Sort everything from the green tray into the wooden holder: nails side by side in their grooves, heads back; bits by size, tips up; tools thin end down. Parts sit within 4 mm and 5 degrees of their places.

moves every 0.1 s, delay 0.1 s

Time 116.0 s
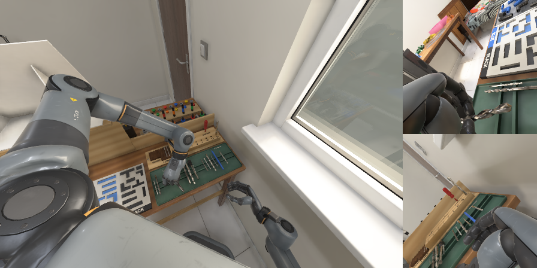C548 R533654296405518526529517594031t517523623i526570625m506570624r485570621e576615177 L469652308502600494542505591000t517465607i525445609m506455563r487458556e420548317 E520548

L501518517501514499500
L500521517
L499517513
L499511507t502491497i499511493r500499500
L499505503
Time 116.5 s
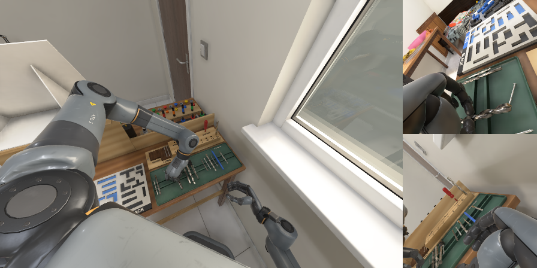C548 R533654296405518526529517594031t517523623i526570625m506570624r485570621e576615177 L469661316502600494561503579000t517465607i525445609m506455563r487458556e428554320 E520548

hold
hold
L500501500
L500502500
L500504500
L500504500
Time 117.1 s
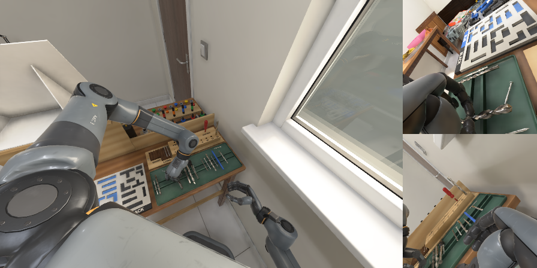C548 R533654296405518526529517594031t517523623i526570625m506570624r485570621e576615178 L469663317502600494561503579000t517465607i525446609m506455563r486457556e428555321 E520548

L500503500
Lt502493497i499508494
Lt501498499i500503498
L500500500t500501500i500499500
Lt500502500
